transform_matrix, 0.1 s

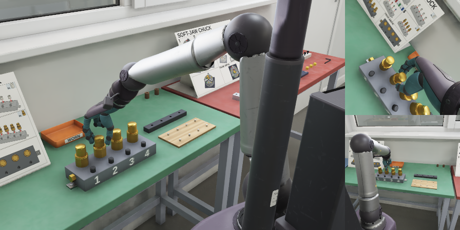R 505 241 97, -1 -2 -100, 76 65 -1, 33, tips 15 23 125, 24 70 126, 7 71 126, -10 40 66, -21 39 60. Base. Camera -397 541 644, 77 -47 -44, -51 -86 2
matrix: -0.648 0.762 -0.005 0.505 0.761 0.648 -0.017 0.241 -0.009 -0.015 -1.000 0.097; gripper: 0.033; thumb: 0.015 0.023 0.125; index: 0.024 0.070 0.126; middle: 0.007 0.071 0.126; ring: -0.010 0.040 0.066; little: -0.021 0.039 0.060
base: 0.000 0.000 0.000

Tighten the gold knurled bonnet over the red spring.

matrix: -0.918 0.397 -0.004 0.506 0.397 0.918 -0.007 0.243 0.001 -0.008 -1.000 0.099; gripper: 0.032; index: 0.024 0.070 0.125; little: -0.021 0.039 0.059
